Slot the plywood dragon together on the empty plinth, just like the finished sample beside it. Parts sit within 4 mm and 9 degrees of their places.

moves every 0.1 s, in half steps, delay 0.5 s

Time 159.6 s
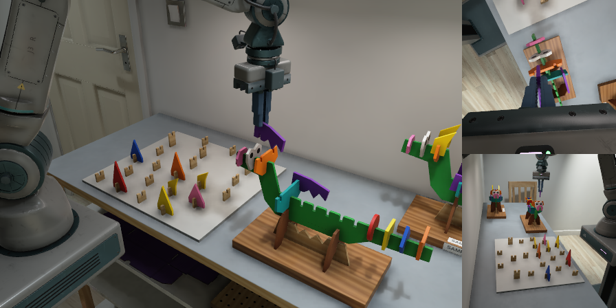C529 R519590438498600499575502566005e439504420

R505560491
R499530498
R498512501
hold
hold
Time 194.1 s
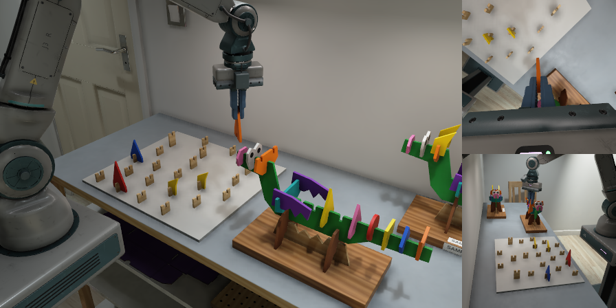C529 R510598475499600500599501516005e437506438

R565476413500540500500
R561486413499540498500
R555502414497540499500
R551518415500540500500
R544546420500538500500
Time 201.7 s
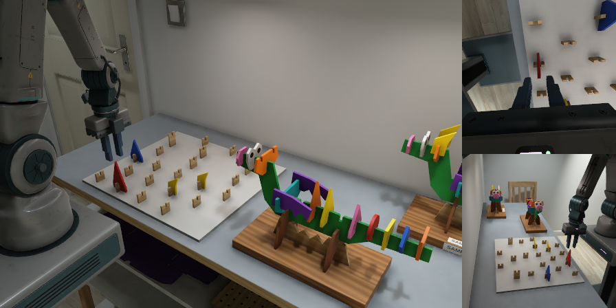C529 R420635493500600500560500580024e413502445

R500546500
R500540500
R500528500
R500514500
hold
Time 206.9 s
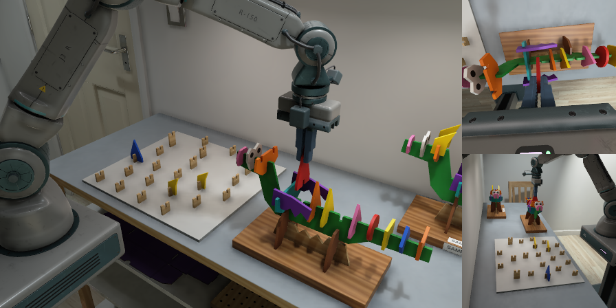C529 R539607429499600499580500440005e458516432

hold
R501504502
R501510502501500502500
R501520502
R500524500
R499528498
R497528499
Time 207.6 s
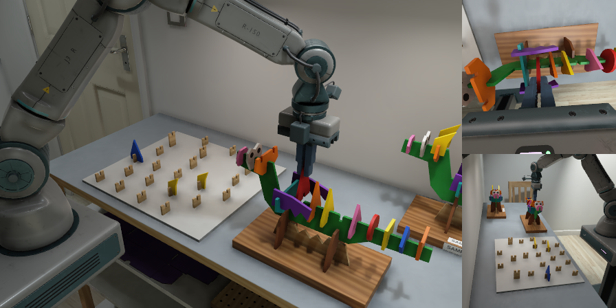C529 R539611429499600499580500440005e459517432

R497530499502500499500
R499526498
R499518498
R500512500
R500508500
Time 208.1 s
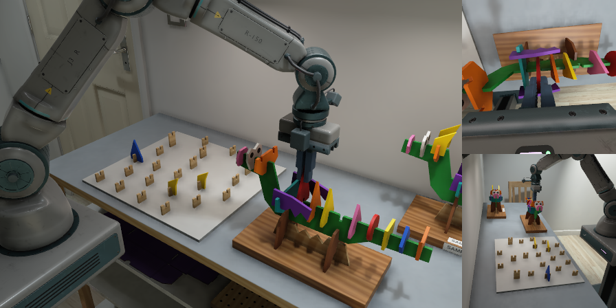C529 R539616429499600499580501440005e461519433

hold
hold
R498502501
R498500501500500500510
hold
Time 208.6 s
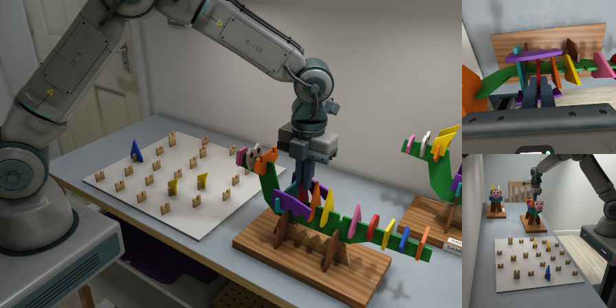C529 R539620429499600500580501440005e462520432

R500500500
hold
R500496500
R500482500
R500466500
R500446500
R499432503
R489434511500504500500
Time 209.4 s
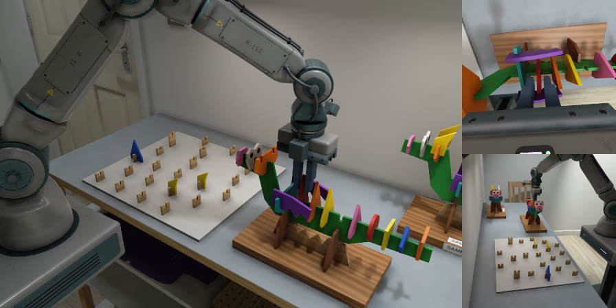C529 R539620429499600500580501440015e462520432

R478444520500510500509
R467462534500522500500
R460474543500534500500
R454486550498540501500
R453490553498540501500
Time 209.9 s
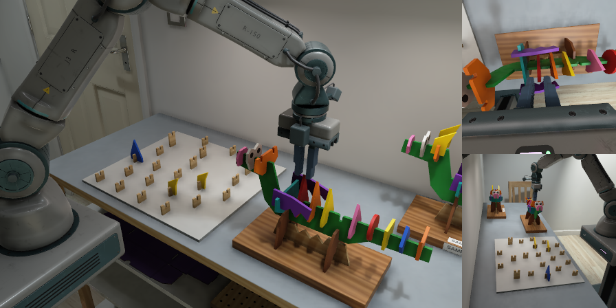C529 R539608429499600500580501440015e457516431

R450496556500540500500
R448498557500540500500
R446502558501540502500
R446502558501540502500
R446504558500540500500
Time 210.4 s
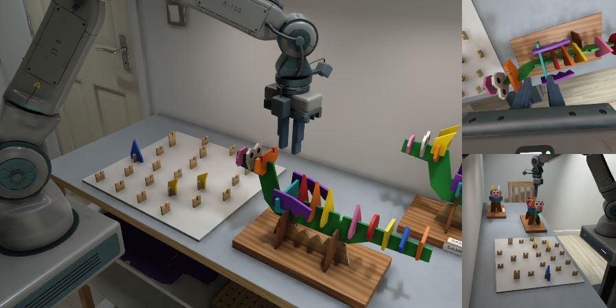C529 R530600439499600500562500422024e446510435

R445506560500540500500
R443510561500540500500
R445512560500540500500
R444514558500540500500
R445516560500540500500
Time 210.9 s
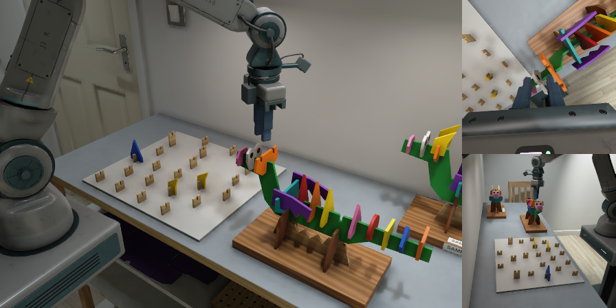C529 R516600454499600500531500405024e436506439

R447522560500540500500e471500523
R446526558500540500500
R448532557500540500500
R448538557503540501500
R451550553503540501500
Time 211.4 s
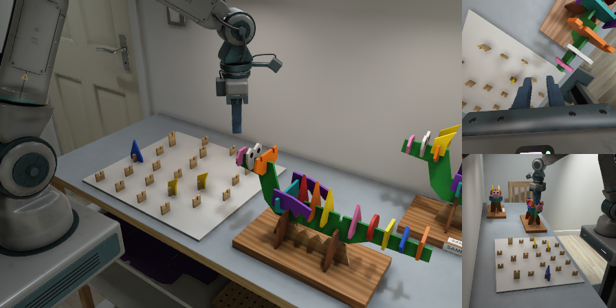C529 R502603469500600500496500400024e428504442

R453562553500538500500
R459580546500536500500
R464596539500530500500
R476604525500518500500
R486602517
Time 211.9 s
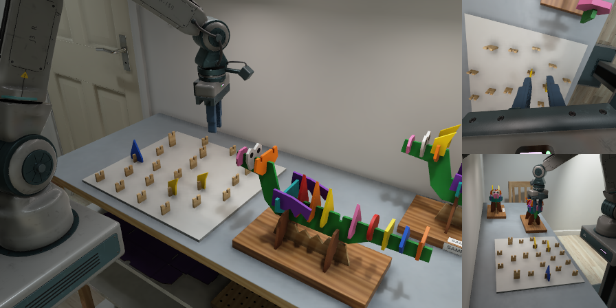C529 R488611484500600500461500408024e422506450

R492584508
R497560503
R500528500
R500510500
hold
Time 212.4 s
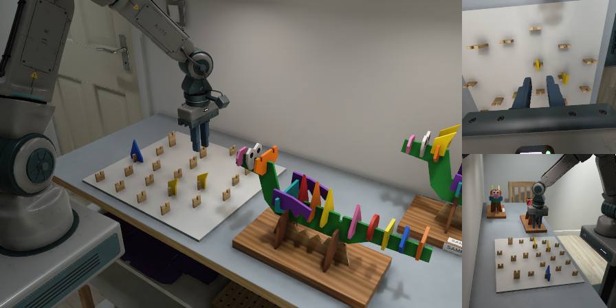C529 R480634493500600499440499420024e425514465

hold
R504508498503502503500
R506516498507502506500
R506530498505500507500
R502536499
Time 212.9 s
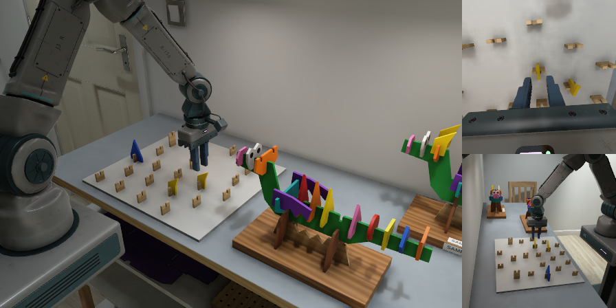C529 R479645494500600500440500420024e429518468

R498534501
R498524501
R498514501
hold
R500500500
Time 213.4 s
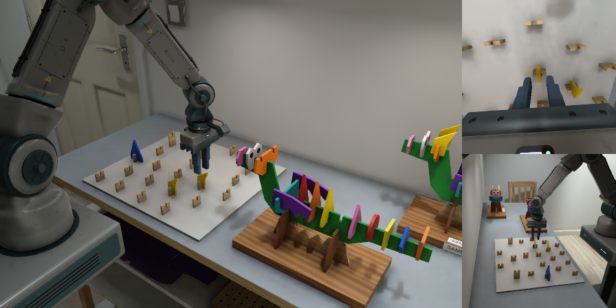C529 R480649493496600503440500420024e434521469

R502498499502500499476
hold
R500500500500500500500
hold
hold
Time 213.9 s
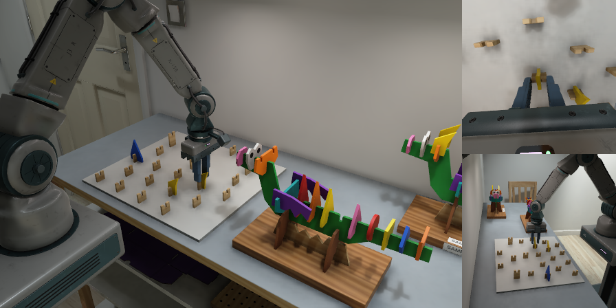C529 R479653494496600503440500420024e435523470

hold
R500484500
R500468500
R500456500
R500452500
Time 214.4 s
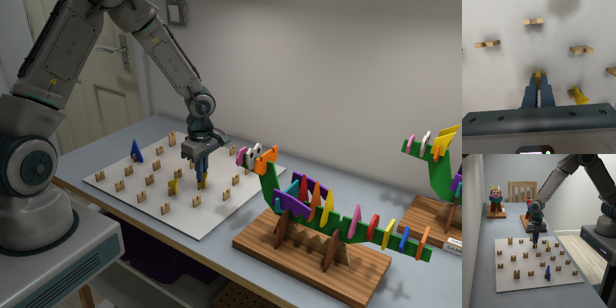C529 R479653494497600503440500420005e436522470

R500450500
R499448498
R504440494
R511432489
R528424473
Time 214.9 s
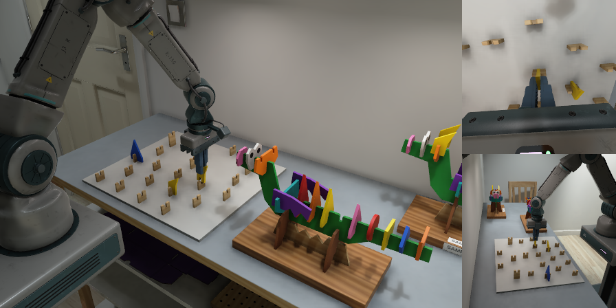C529 R479646494497600503440500420005e432518467

R542422456
R554424442497500499500
R557428439
R558430438497500499500
R562432437
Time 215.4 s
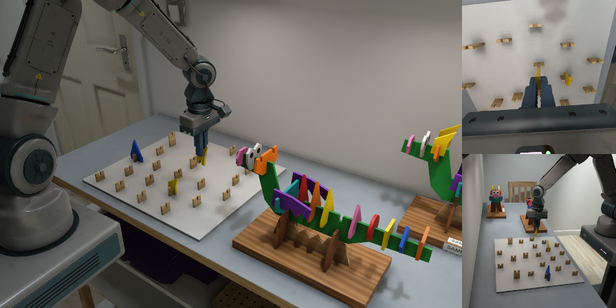C529 R482629491497600503440501420005e426511459

R562434437497500499500
R562436437
R564438436
R565440433499500498500
R566446431
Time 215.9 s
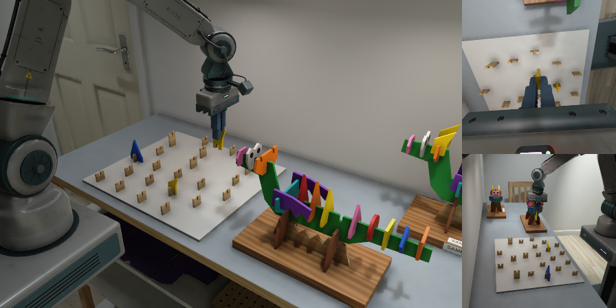C529 R496611476497600502440500420005e427506448

R566454431497500499500
R562476437497500499500
R553498447
R533518466
R518528481
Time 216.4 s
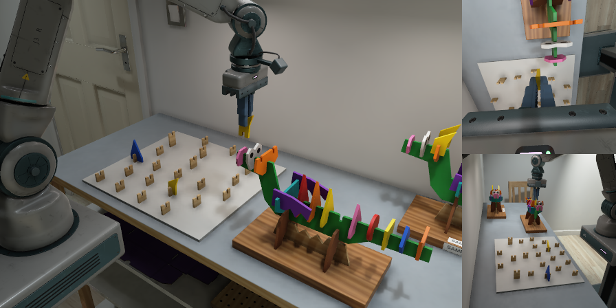C529 R513595459498600501440500420005e433506443

R507522495
hold
hold
hold
hold
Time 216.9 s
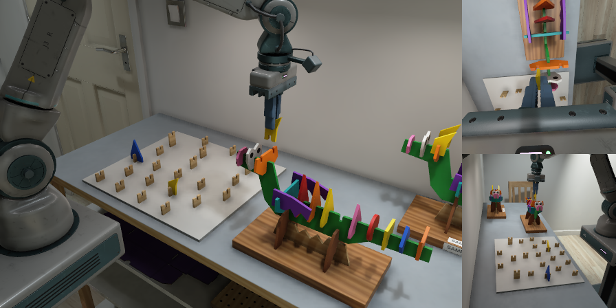C529 R524595448499600500440499420005e441510442

R501506502499498498500
R502514504
R500516504497500499500
R501514502e502506514
R502510504493500503500
R504510509486500508500
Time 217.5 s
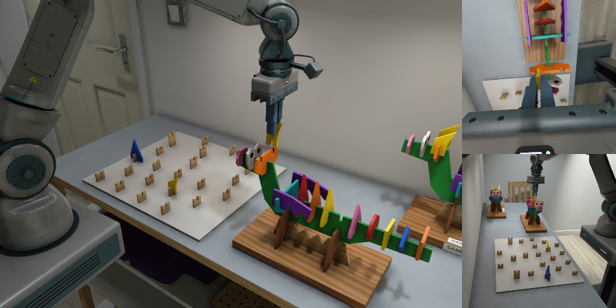C529 R525596448499600500440499420005e442510443

R504512509
R502514504495502504500
hold
hold
hold
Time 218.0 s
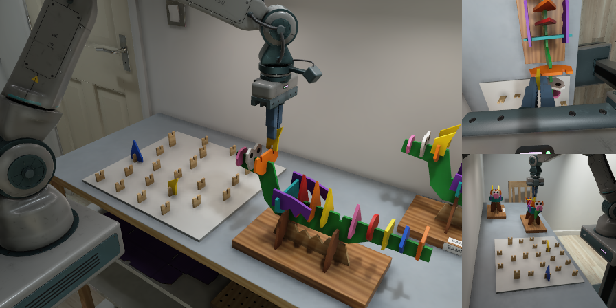C529 R525599449497600494441494420005e443512447

R499506498502500499500
R501508497
R501510497502500499500
R501508497
R501508497
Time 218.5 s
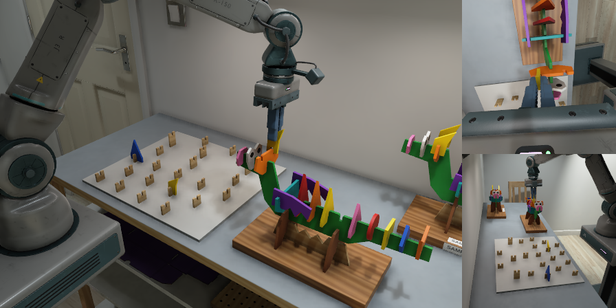C529 R525601450495600492440491420005e445514449

R501508497500502500500
R501508497
hold
hold
hold
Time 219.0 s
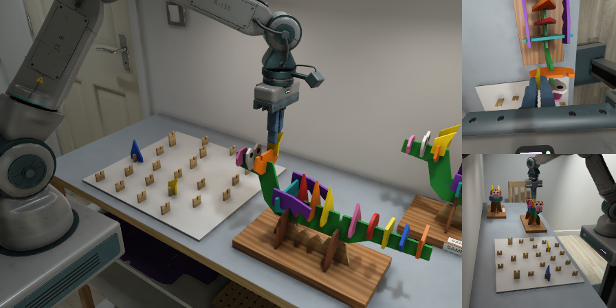C529 R525602449496600494440493420005e445514448

R501504497498502501500
R502506499497502503500
R502510499
R502510499
R499510498
R499510498
hold
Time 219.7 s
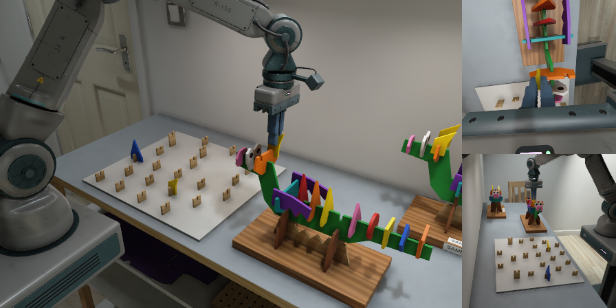C529 R525604449496600493439492421005e446515449

hold
hold
R500502496503500497500
R498500494506498493500
R497496493509498492500
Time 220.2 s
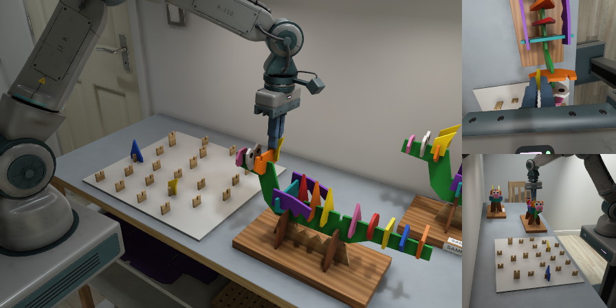C529 R525605449495600493439491421005e447515449

R498494494509496492500
R498496496507498495500
R499498498503500497510
R500498500502500499500
hold
hold
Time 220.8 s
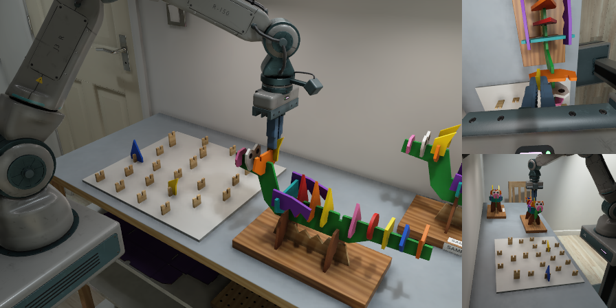C529 R525605448499600498439497421005e444512446

R500498500
R500484500
R500468500
R498454501
R493450503
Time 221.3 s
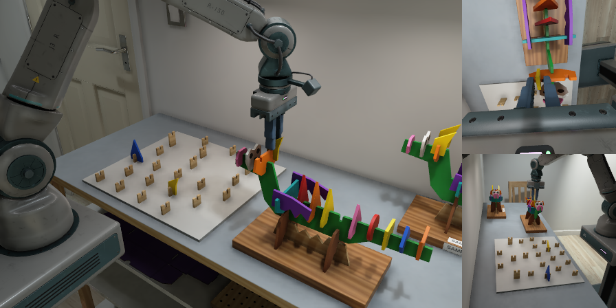C529 R525604447500600500440500420015e443511445

R476464515
R455486528
R432516540501500502500
R420538547501500502509
R415554549
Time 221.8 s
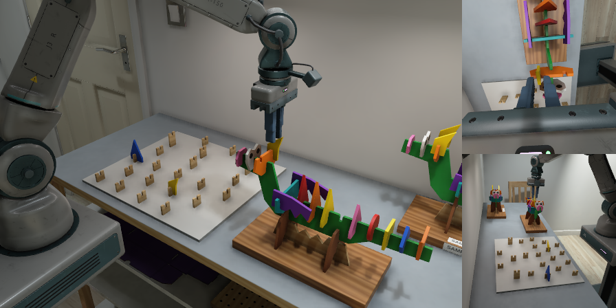C529 R525597448501600500440500420015e441509443

R417560551501500502500
R421566549502500504500
R422568546
R422570546
R420570547501500502500
